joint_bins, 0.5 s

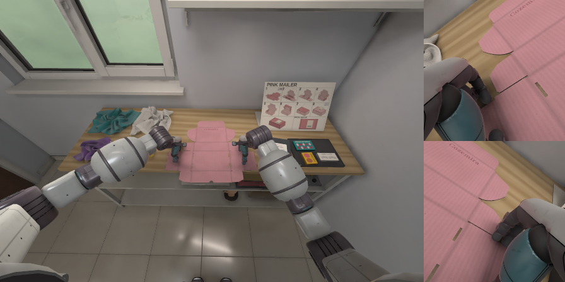R joints 29 20 -23 102 14 -83 26, 652 -162 789, -17 0 -99, 99 1 -17, 80, tips 22 8 153, 30 108 155, 6 109 155. L joints 48 43 -57 98 31 -67 50, 660 208 765, -17 0 -99, -99 0 17, 29, tips 24 -24 133, 24 -93 135, 8 -54 93. Torso joints 541. Base. Head 1 50. Camera 141 1 1515, 64 1 -77, 2 -100 0

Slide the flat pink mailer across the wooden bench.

113 134 136 149 136 134 134 172 128 128 128 128 128 128 128 128 128 125 141 129 144 131 126 132 63 128 128 128 128 129 128 128 128 128 128 128 128 128 128 128
